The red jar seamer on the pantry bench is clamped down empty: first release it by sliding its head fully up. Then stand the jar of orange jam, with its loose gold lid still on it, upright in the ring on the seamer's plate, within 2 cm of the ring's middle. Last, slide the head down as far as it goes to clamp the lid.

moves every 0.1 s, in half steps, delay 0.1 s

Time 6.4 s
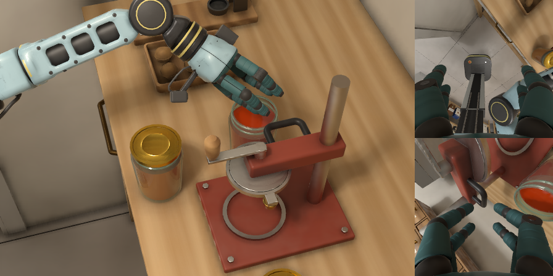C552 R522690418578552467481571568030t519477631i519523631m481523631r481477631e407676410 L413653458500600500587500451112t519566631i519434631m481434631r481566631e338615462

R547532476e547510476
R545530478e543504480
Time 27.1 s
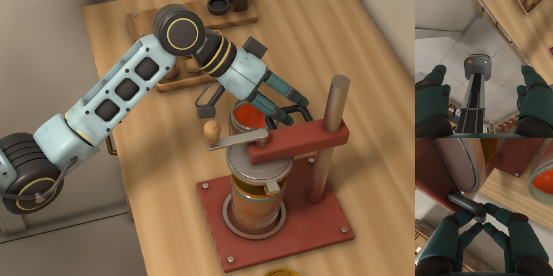C552 R531691414578561485477550583000t519493632i519507632m481505631r481492632e431689382 L413653458500600500587500451112t519566631i519434631m481434631r481566631e338615462

R494542500t500528479i500461466m500463467r500540465
R494534500i500463467r500539466
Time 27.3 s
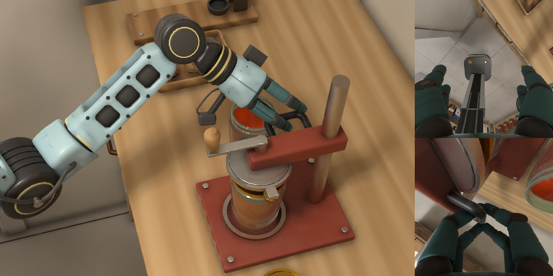C552 R532695414578561485477550583000t519495630i519505630m481503630r481493631e431690381 L413653458500600500587500451112t519566631i519434631m481434631r481566631e338615462

R494524500t500527481i500463467r500539467
R492518500m500465469
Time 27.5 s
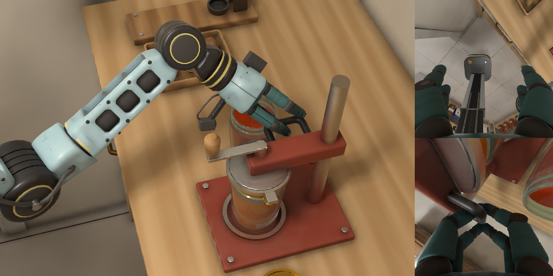C552 R532697414578561485477550583000t519496630i519505630m481503629r481494631e430690380 L413653458500600500587500451112t519566631i519434631m481434631r481566631e338615462

hold
hold
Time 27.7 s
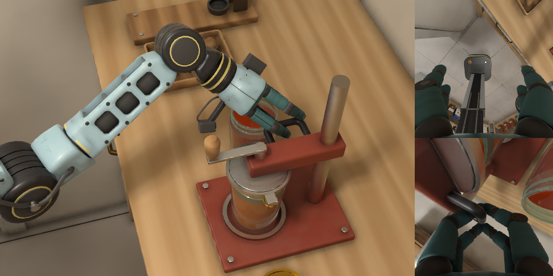C552 R532698414578561485477550583000t519496630i519505630m481503629r481493631e429691380 L413653458500600500587500451112t519566631i519434631m481434631r481566631e338615462

hold
R494504500t499523484i500466472m500469474r500535471
R494498500t499507494i500485489m500488490r500517488
R494494500t500486501i500512500m500514501r500490499
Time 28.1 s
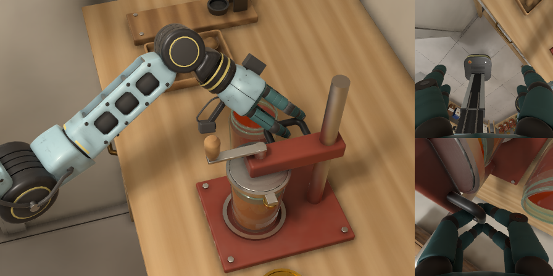C552 R532698414578560485477550583000t519495630i519505630m481503629r481493631e429691380 L413653458500600500587500451112t519566631i519434631m481434631r481566631e338615462

R494488500t500479501i500522501m500524502r500481500
R492484498r500481502
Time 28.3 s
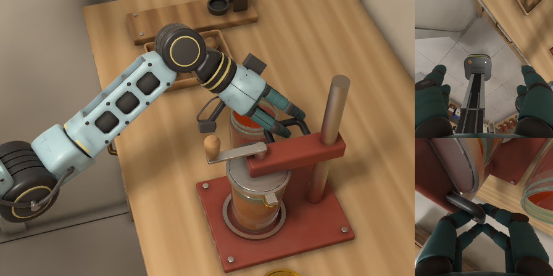C552 R532698414578561485477550583000t518492629i519505629m481505628r481492629e429691380 L413653458500600500587500451112t519566631i519434631m481434631r481566631e338615462

R492482498t500490501
R482478501
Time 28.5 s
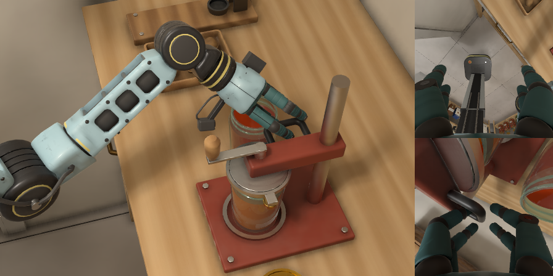C552 R531697414578561485477550583028t519477631i519520631m481521631r481479631e429691381 L413653458500600500587500451112t519566631i519434631m481434631r481566631e338615462

R470470505
R450456508r500499500
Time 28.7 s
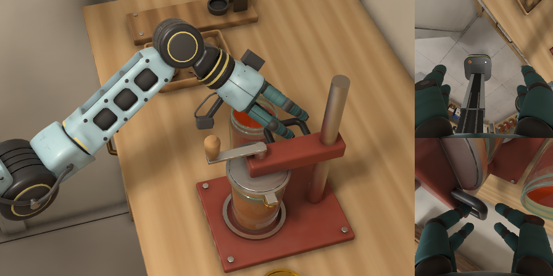C552 R530696414578561485477550583035t519474631i519525631m481526631r481474631e429690381 L413653458500600500587500451112t519566631i519434631m481434631r481566631e338615462

R434440510e482504511
R424422513e487500517
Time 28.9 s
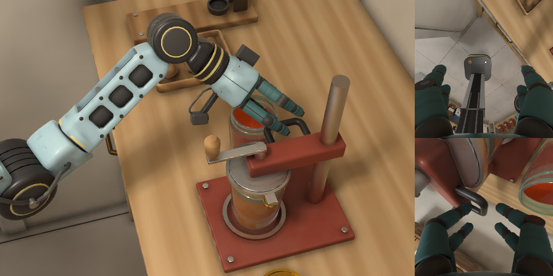C552 R528693414578561485477550584036t519474631i519526631m481526631r481474631e428691381 L413653458500600500587500451112t519566631i519434631m481434631r481566631e338615462

R422408513e493494522
R430406513e497488528
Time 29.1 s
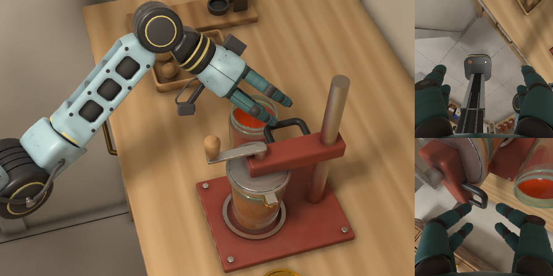C552 R522688415578561485477550583036t519474631i519526631m481527631r481473631e426692382 L413653458500600500587500451112t519566631i519434631m481434631r481566631e338615462

R438414512e492482540
R452430510e486482545
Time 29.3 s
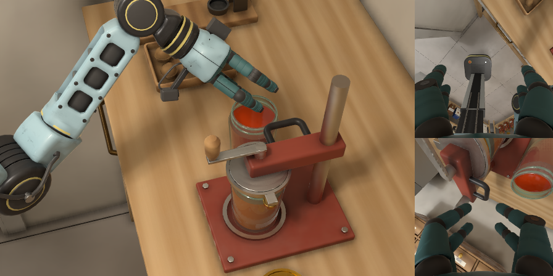C552 R516681416578561485477550583036t519474631i519526631m481527631r481473631e426691384 L413653458500600500587500451112t519566631i519434631m481434631r481566631e338615462

R464448505e486484541
R476466503
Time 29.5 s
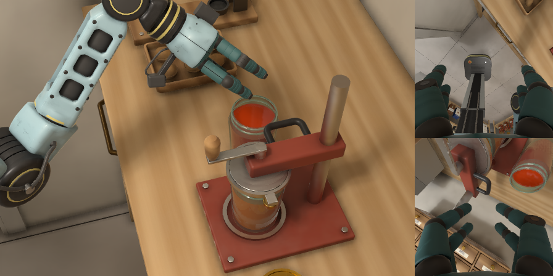C552 R512675417578561485476550583036t519474631i519526631m481527631r481473631e425690387 L413653458500600500587500451112t519566631i519434631m481434631r481566631e338615462

hold
hold
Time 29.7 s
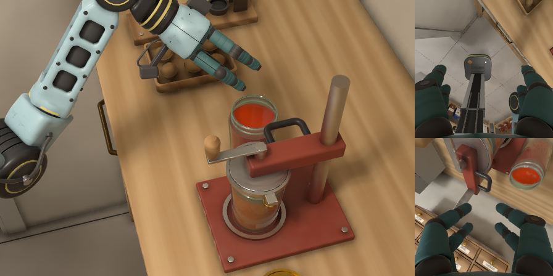C552 R510671418578561485476550583036t519474631i519526631m481527631r481473631e423689390 L413653458500600500587500451112t519566631i519434631m481434631r481566631e338615462

hold
hold
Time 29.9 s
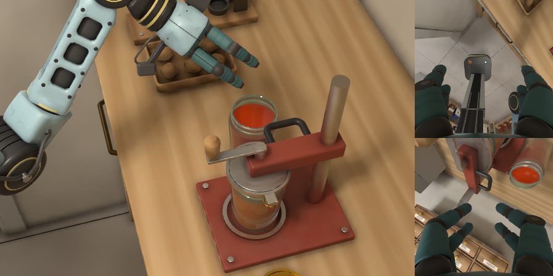C552 R510671418578561485477550583036t519474631i519526631m481527631r481473631e423689390 L413653458500600500587500451112t519566631i519434631m481434631r481566631e338615462

hold
hold
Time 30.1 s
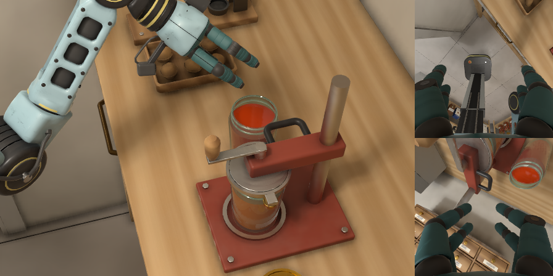C552 R510671418578561485477550583036t519474631i519526631m481527631r481473631e423689390 L413653458500600500587500451112t519566631i519434631m481434631r481566631e338615462

hold
hold
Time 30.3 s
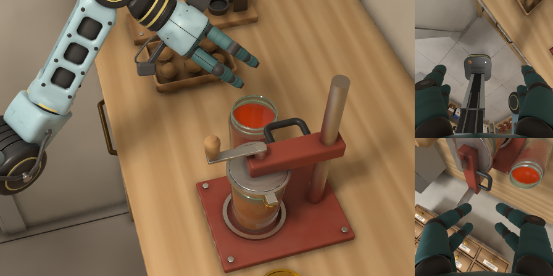C552 R510671418578561485477550583036t519474631i519526631m481527631r481473631e423689390 L413653458500600500587500451112t519566631i519434631m481434631r481566631e338615462

hold
hold
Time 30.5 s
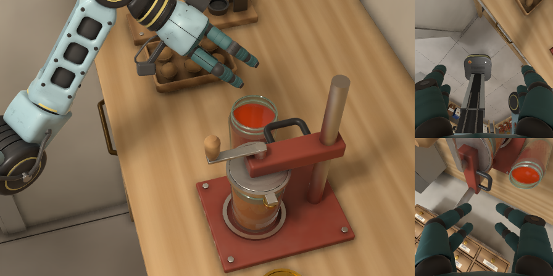C552 R510671418578561485477550583036t519474631i519526631m481527631r481473631e423689390 L413653458500600500587500451112t519566631i519434631m481434631r481566631e338615462

done
